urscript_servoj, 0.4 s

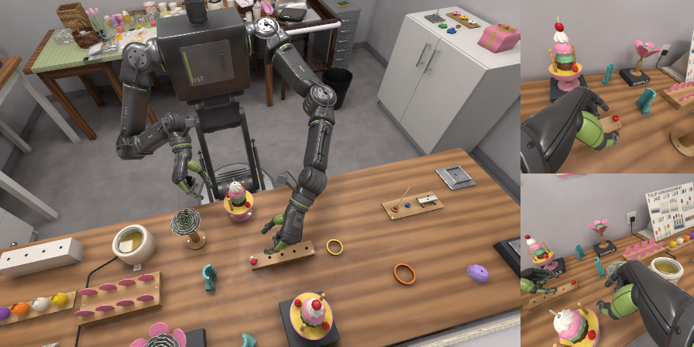R joints 27 27 -39 130 1 -92 105, 489 -103 178, 48 51 -71, 73 -68 0, 18, tips 15 24 125, 15 71 126, 6 43 74, -10 40 66, -21 39 60. L joints 67 23 -76 53 106 -33 14, 666 42 104, -10 -70 -71, -99 14 0, 29, tips 15 -16 124, 15 -77 125, 6 -44 74, -10 -40 66, -21 -39 60. Torso joints 456. Base. Camera 973 -14 820, -61 11 -79, 25 97 -6
servoj([0.4768, 0.4704, -0.6837, 2.2727, 0.0100, -1.6058, 1.8295]) # right
rq_move(208) # right
set_thumb([0.015, 0.024, 0.125]) # right
set_index([0.015, 0.071, 0.126]) # right
set_middle([0.006, 0.043, 0.074]) # right
set_ring([-0.010, 0.040, 0.066]) # right
set_little([-0.021, 0.039, 0.060]) # right
servoj([1.1778, 0.4015, -1.3291, 0.9206, 1.8564, -0.5710, 0.2520]) # left
rq_move(178) # left
set_thumb([0.015, -0.016, 0.124]) # left
set_index([0.015, -0.077, 0.125]) # left
set_middle([0.006, -0.044, 0.074]) # left
set_ring([-0.010, -0.040, 0.066]) # left
set_little([-0.021, -0.039, 0.060]) # left
set_torso([0.456])
set_base([0.000, 0.000, 0.0000])

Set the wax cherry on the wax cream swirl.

servoj([0.4760, 0.4714, -0.6829, 2.2743, 0.0106, -1.6059, 1.8296]) # right
rq_move(207) # right
set_index([0.015, 0.070, 0.126]) # right
set_little([-0.022, 0.039, 0.059]) # right
servoj([1.1432, 0.2539, -1.3977, 0.7330, 1.8356, -0.4089, 0.3299]) # left
set_index([0.015, -0.078, 0.125]) # left
set_middle([0.006, -0.044, 0.073]) # left
set_little([-0.021, -0.039, 0.059]) # left
set_base([0.000, 0.000, -0.0002])
